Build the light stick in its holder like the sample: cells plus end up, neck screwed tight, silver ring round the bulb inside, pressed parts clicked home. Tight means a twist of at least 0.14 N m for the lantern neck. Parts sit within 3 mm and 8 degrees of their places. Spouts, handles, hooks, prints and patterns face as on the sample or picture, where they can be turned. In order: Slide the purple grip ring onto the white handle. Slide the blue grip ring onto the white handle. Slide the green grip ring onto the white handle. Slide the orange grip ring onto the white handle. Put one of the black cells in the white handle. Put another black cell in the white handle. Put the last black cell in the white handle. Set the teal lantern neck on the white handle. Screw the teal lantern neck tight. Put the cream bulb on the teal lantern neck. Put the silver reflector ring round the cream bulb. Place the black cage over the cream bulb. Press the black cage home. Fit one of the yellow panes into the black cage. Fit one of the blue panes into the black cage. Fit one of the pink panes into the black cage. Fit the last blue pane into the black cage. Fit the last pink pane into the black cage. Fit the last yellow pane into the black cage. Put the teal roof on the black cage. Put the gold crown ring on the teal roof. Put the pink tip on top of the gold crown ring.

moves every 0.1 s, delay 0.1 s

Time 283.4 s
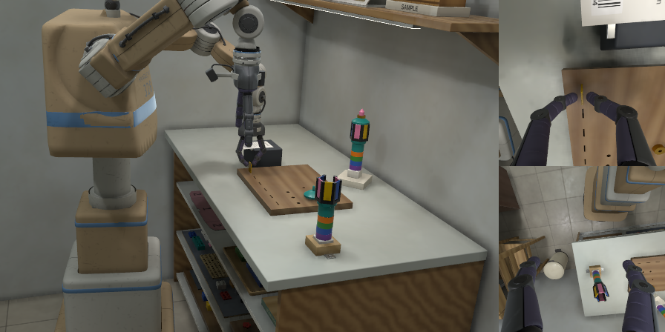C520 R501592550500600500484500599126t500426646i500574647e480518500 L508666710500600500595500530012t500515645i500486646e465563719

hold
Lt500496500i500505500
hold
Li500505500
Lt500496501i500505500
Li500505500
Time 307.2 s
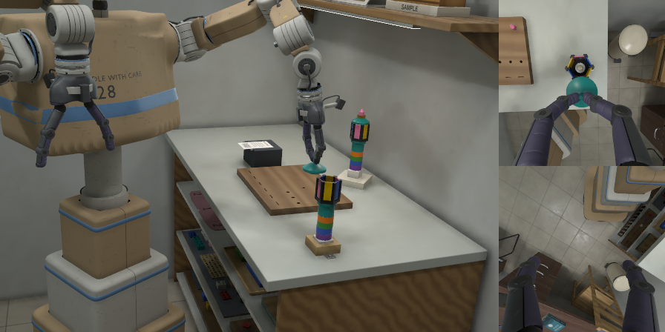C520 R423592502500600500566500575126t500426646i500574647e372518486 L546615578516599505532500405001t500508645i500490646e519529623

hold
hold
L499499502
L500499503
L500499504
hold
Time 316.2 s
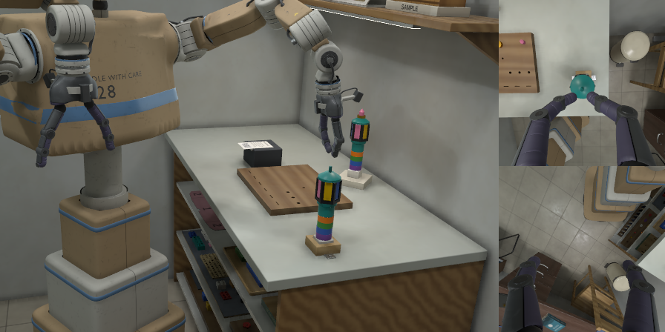C520 R423592502500600500566500575126t500426646i500574647e372518486 L556611582516598509532503405014t500516646i500485647e518529621

hold
Lt500503501i500497501
Lt500517505i500483504
L499499502t500534505i500462505
Lt500548500i500450500
Lt500541495i500457495
Lt500525494i500475494
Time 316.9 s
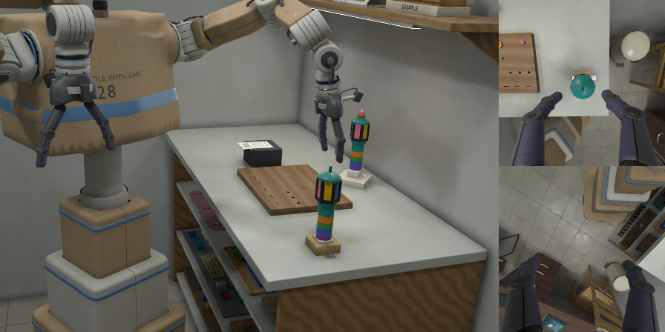C520 R423592502500600500566500575126t500426646i500574647e372518486 L556611582516598509532504405081t500549651i500451652e518529621

hold
hold
Lt500501500
hold
hold
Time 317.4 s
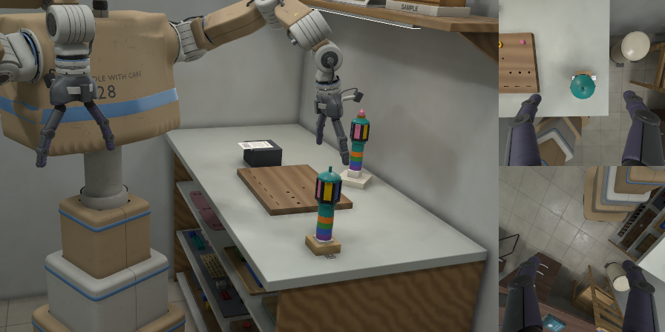C520 R423592502500600500566500575126t500426646i500574647e372518486 L556611582516598509532504405126t500574646i500427647e518529621

L499499509t500496500i500505500
L500499519499500501500t500487500i500512500
L502499532499500502500i500512500
L503500543499500502500t500490500i500511500e509494539
L503506548498500503500t500493500i500511500
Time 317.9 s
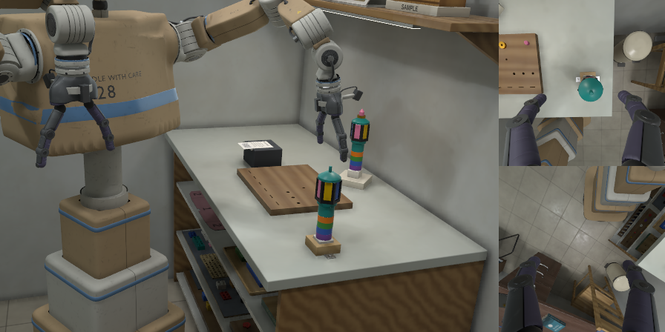C520 R423592501500600500566500575126t500426646i500574647e372518486 L557611587515599508532503405114t500566646i500435647e521528630

L503512550t500495500i500511500
L503520548499500502500t500495500i500511500
L503526546499500502500t500494500i500511497
L503528544499500502500t500493500i500512493e507524536
L502528544499500502500t500492500i500513487e505527536
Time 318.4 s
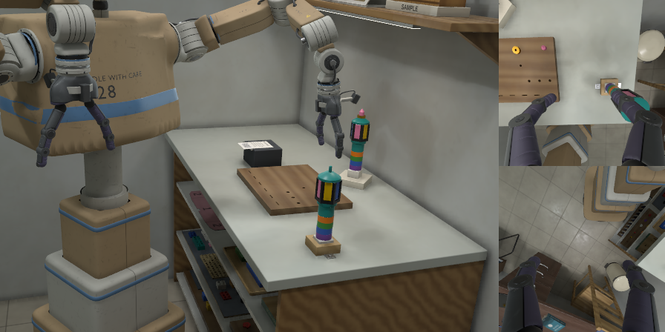C520 R423592502500600500566500575126t500426646i500574647e372518486 L560620615510599505532502405084t500554646i500453646e526531655

L502529545499499502500t500492498i500512487e502527535
L503528544499500502500t500492495i500510491e499527533
L503527544t500492492i500503496e497527530
L502528545500500501500t500491489i500502499e495527528
L502528543499500501500t500489489i500503500e493523525
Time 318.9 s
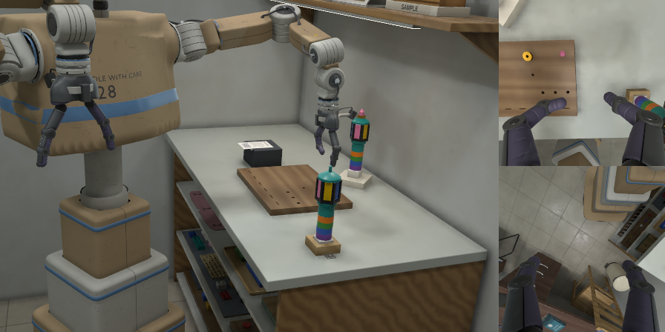C520 R423592502500600500566500575126t500426646i500574647e372518486 L562637639506600503532501405053t500541641i500471631e527546675

L503529544499500501500t500490492i500503499e492521523
L503528543499500501500t500493497i500501500e493522518
L502527543499500502500t500499503i500511496e493519513
L502527543t500506503i500501500e494516510
L503527542499500501500t500499498e497515505
